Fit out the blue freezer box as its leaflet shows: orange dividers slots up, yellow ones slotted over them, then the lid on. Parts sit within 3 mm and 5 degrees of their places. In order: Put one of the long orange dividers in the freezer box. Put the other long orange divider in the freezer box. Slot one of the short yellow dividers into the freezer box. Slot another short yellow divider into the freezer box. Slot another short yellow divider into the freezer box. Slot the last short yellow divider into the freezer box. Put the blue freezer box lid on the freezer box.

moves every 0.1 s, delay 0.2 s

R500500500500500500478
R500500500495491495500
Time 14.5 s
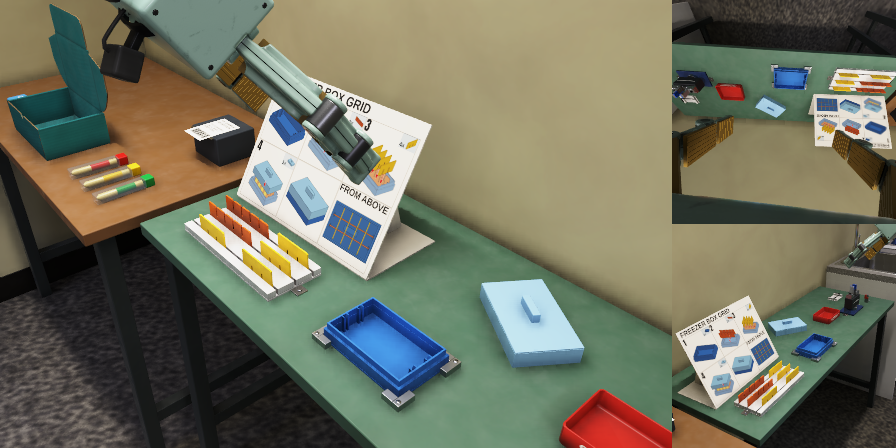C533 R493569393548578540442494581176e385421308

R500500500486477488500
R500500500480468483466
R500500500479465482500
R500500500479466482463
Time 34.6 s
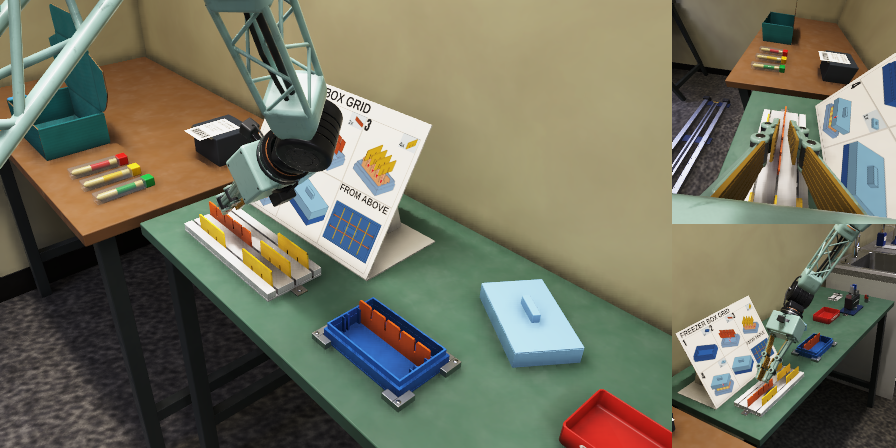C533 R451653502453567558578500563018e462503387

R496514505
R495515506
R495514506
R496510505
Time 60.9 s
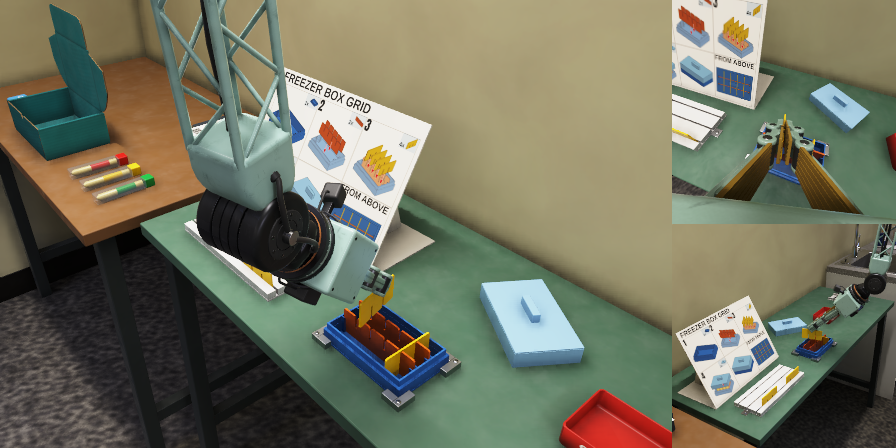C533 R515645426545569556577502436001e466471358

R507503490499511498500
hold
R502500499
hold
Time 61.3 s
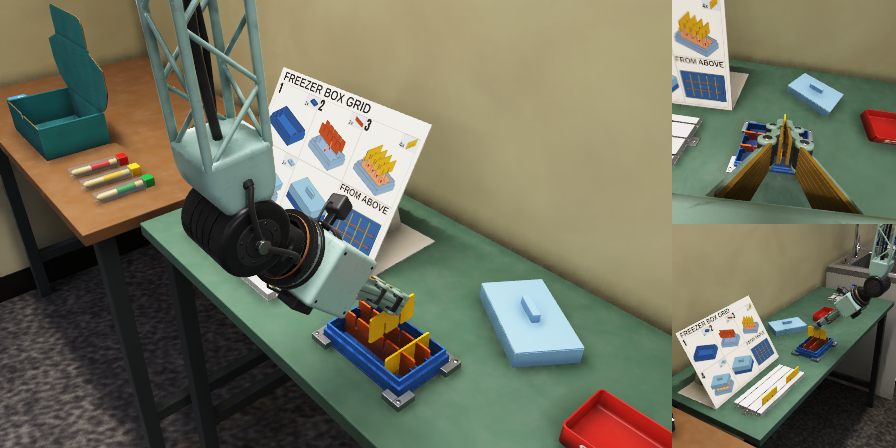C533 R520647420555569546564501423001e463472361

hold
hold
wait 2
R500503501
R500506501500501500500
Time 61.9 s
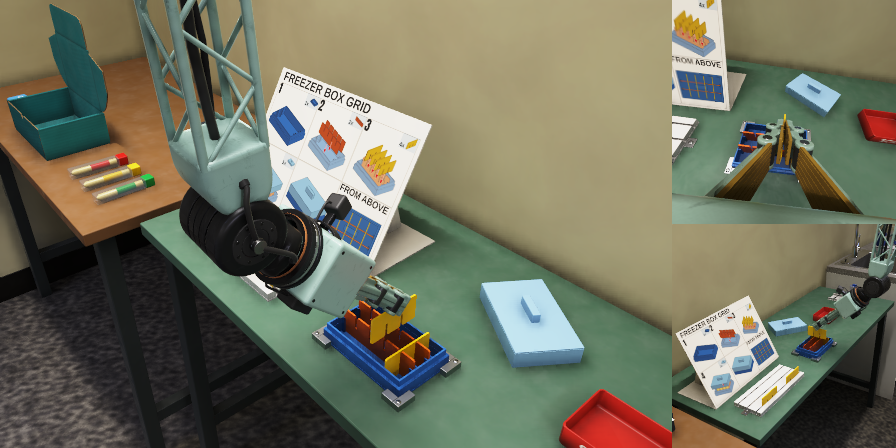C533 R520647420556569546563500422001e462472362

R500509501
R499510500
R500510500
R500510500
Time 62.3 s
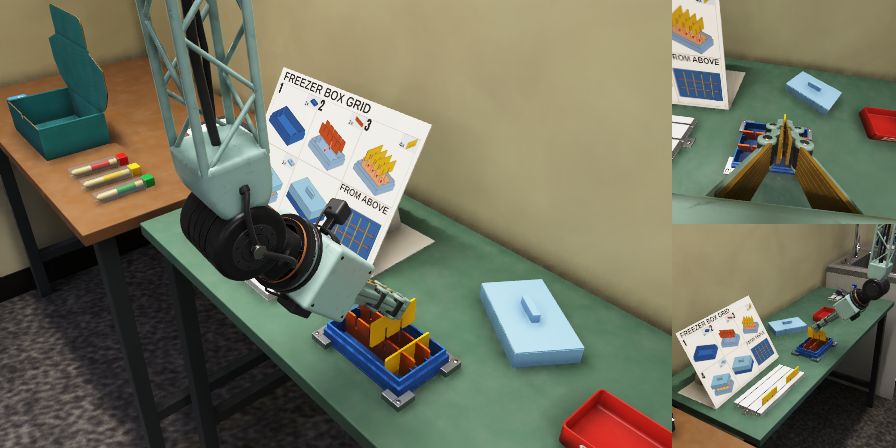C533 R520649420557569545562500422001e463474363

R500509500
R500509500
R500509500
R500509500
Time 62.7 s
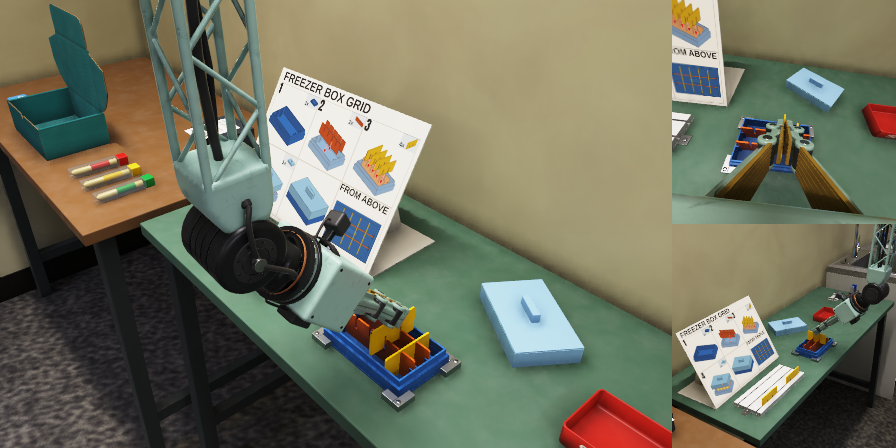C533 R520653420557569545562500422001e464478366

R500510500
R500511500
R500510500
R500508500
